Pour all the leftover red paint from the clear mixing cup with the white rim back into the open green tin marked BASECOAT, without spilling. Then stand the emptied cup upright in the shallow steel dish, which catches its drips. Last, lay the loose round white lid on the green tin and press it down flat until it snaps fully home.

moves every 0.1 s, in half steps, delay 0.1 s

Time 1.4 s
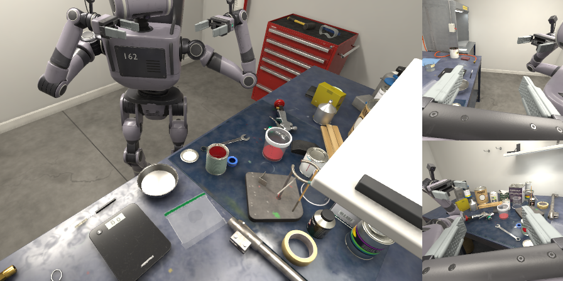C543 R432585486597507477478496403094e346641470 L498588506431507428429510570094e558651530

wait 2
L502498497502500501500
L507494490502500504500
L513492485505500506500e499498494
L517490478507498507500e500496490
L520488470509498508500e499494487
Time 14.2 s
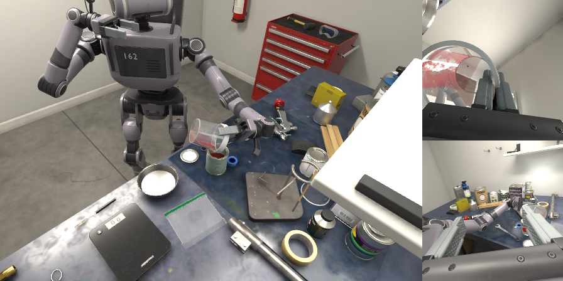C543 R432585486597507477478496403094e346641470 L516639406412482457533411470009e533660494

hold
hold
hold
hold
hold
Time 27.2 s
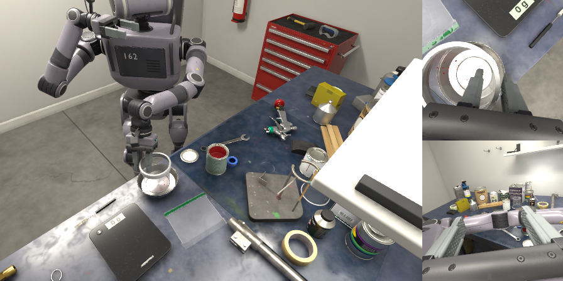C543 R432585486597507477478496403094e346641470 L452670388500593463402506517032e489630468

L504428508502498501540
L513432513502496501540
L529452525502494501540
L544478539502494501540
L558506554502494501526
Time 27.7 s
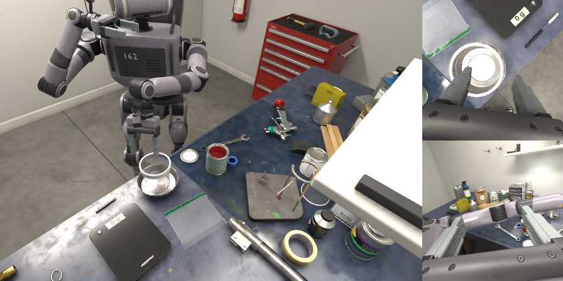C543 R432585486597507477478496403094e346641470 L456654392500593464401505514072e493622468

L567520562502494501500
L572528565503494502500
L573530567503494502500
L572532568503494502500
L570534567503494502500
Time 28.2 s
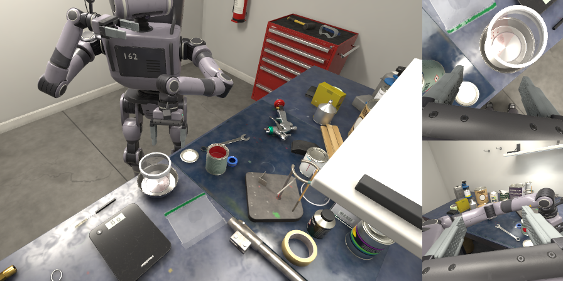C543 R432585486597507478478496403094e346641470 L474659409500594465400503508094e519631474

L567536562503494502500
L559544555503494502500
L544558542503494502500
L530570527503494502500
L515576513503494502500
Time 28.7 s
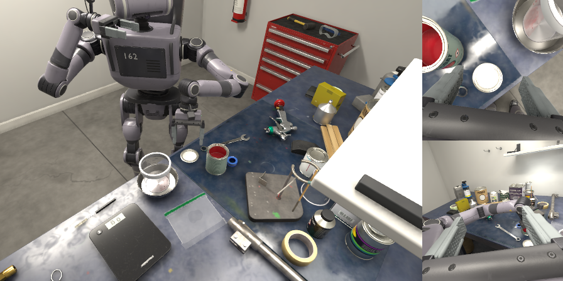C543 R432585486597507478478496403094e346641470 L489671423500594467400501503094e538639488

L505572503
L500554500502498501500
L500534500500498500500
L500516500
hold
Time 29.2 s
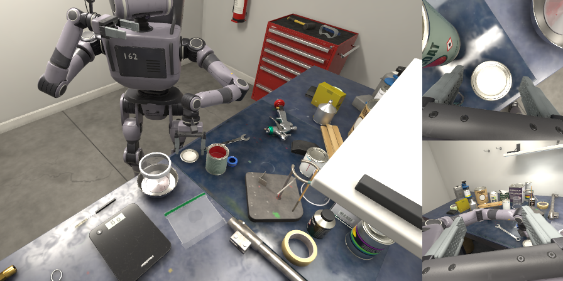C543 R432585486597507477478496403094e346641470 L490685425500595468400500500094e540645492

hold
hold
L499502502
L498506503
L498510503502500501500
